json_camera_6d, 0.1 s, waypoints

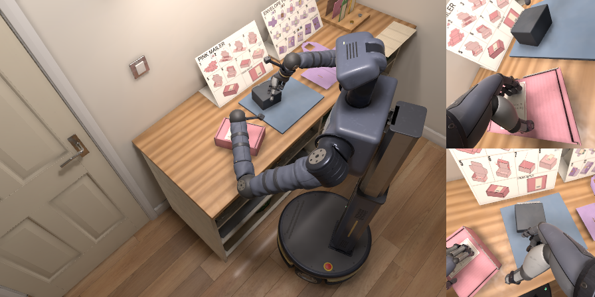R 226 -256 1584, -27 85 44, 0 -46 89, 62, tips 15 -6 124, 15 99 126, 6 44 74, -10 40 66, -22 39 59. L 93 -82 1614, 10 66 75, 3 75 -66, 71, tips 15 -4 124, 21 -90 125, 4 -89 125, -13 -91 121, -27 -92 108. Base. Camera 2184, -11 -57 -82
{"right": {"position": [0.226, -0.256, 1.584], "rotation": [-0.963, -0.239, -0.124, 0.000, -0.461, 0.887], "gripper": 0.062, "thumb": [0.015, -0.006, 0.124], "index": [0.015, 0.099, 0.126], "middle": [0.006, 0.044, 0.074], "ring": [-0.010, 0.040, 0.066], "little": [-0.022, 0.039, 0.059]}, "left": {"position": [0.093, -0.082, 1.614], "rotation": [0.994, -0.091, -0.058, 0.030, 0.749, -0.662], "gripper": 0.071, "thumb": [0.015, -0.004, 0.124], "index": [0.021, -0.090, 0.125], "middle": [0.004, -0.089, 0.125], "ring": [-0.013, -0.091, 0.121], "little": [-0.027, -0.092, 0.108]}, "base": [0.000, 0.000, 0.000]}

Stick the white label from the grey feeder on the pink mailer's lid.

{"right": {"position": [0.226, -0.257, 1.585], "rotation": [-0.962, -0.245, -0.118, 0.006, -0.456, 0.890], "gripper": 0.061, "thumb": [0.015, -0.006, 0.125], "index": [0.015, 0.099, 0.126], "middle": [0.006, 0.044, 0.074], "ring": [-0.010, 0.040, 0.066], "little": [-0.021, 0.039, 0.059]}, "left": {"position": [0.093, -0.080, 1.615], "rotation": [0.994, -0.092, -0.059, 0.029, 0.745, -0.667], "gripper": 0.072, "thumb": [0.015, -0.004, 0.124], "index": [0.021, -0.090, 0.125], "middle": [0.004, -0.091, 0.125], "ring": [-0.013, -0.091, 0.121], "little": [-0.027, -0.092, 0.108]}, "base": [0.000, 0.000, 0.000]}
